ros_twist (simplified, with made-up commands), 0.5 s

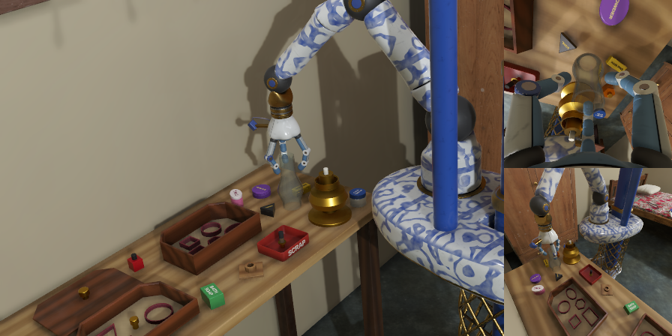R 482 181 133, 1 0 -100, 7 -100 0, 58, tips 0 -37 146, 32 19 146, -32 19 147. Base. Camera -974 1149 978, 78 -46 -43, -55 -82 -13

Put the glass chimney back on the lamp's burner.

twist: {linear: {x: 0.000, y: 0.000, z: -0.001}, angular: {x: 0.00, y: 0.00, z: 0.00}}
gripper: {position: 0.045}
thumb: {thumb_x: 0.000, thumb_y: 0.016, thumb_z: 0.000}
index: {index_x: -0.013, index_y: -0.007, index_z: 0.000}
middle: {middle_x: 0.013, middle_y: -0.008, middle_z: 0.000}
cmd_vel: {linear: {x: 0.000, y: 0.000}, angular: {z: 0.000}}
